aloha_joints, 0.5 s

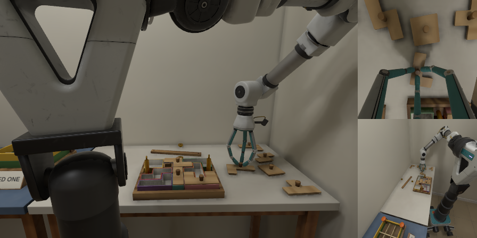R joints 40 101 -81 107 -94 48 55, 258 -522 33, 1 0 -100, -68 73 0, 19, tips 0 -15 200, 15 8 200, -13 8 200. Torso joints 498. Base. Camera -301 -80 382, 93 -29 -24, -30 -95 -1
[0.697, 1.764, -1.417, 1.862, -1.634, 0.841, 0.956, 0.11, 0.000, -0.015, 0.200, 0.015, 0.008, 0.200, -0.013, 0.008, 0.200, 0.498, 0.000, 0.000, 0.000]

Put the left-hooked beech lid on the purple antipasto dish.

[0.688, 1.746, -1.424, 1.850, -1.646, 0.827, 0.966, 0.00, 0.000, -0.002, 0.196, -0.001, -0.001, 0.195, 0.002, -0.001, 0.195, 0.498, 0.000, 0.000, 0.000]
